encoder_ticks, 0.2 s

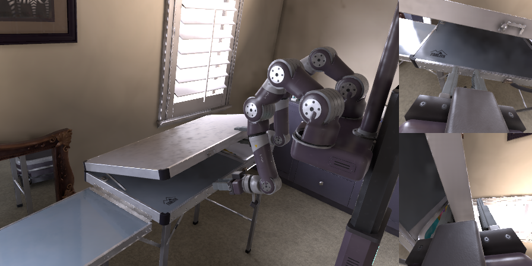R joints 1 57 60 76 -1 -89 -90, 512 -192 952, 97 0 -24, 24 0 97, 50. L joints -12 65 74 71 12 -96 6, 381 167 880, 92 1 -39, 1 -100 -1, 32. Torso joints 872. Base. Camera -201 1243 1580, 51 -78 -37, -81 -58 11
2055,2701,2726,2913,2041,1033,1022,50,1912,2787,2888,2860,2183,951,2115,32,872,0,0,2048

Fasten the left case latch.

2054,2749,2727,2876,2042,1016,1023,48,1871,2808,2884,2841,2224,951,2135,32,872,0,0,2048
